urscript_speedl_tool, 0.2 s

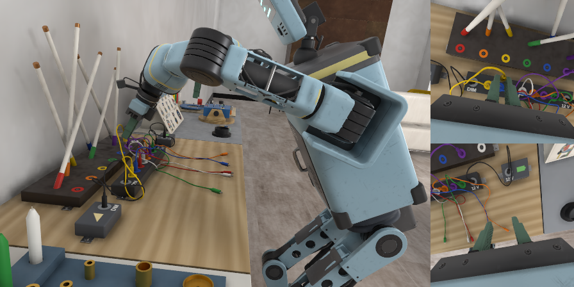R -64 172 1328, -10 100 0, 6 0 100, 42. L -253 264 959, -44 90 2, 7 1 100, 12. Base. Camera 421, 2 27 96, 100 -9 0

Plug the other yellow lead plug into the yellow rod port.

speedl(in_tool([0.000, 0.000, 0.000, 0.00, 0.00, 0.00]), a=5) # right
rq_move(159) # right
speedl(in_tool([0.134, 0.025, 0.149, 0.03, 0.51, -0.05]), a=5) # left
rq_move(255) # left
set_base([0.000, 0.000, 0.00])
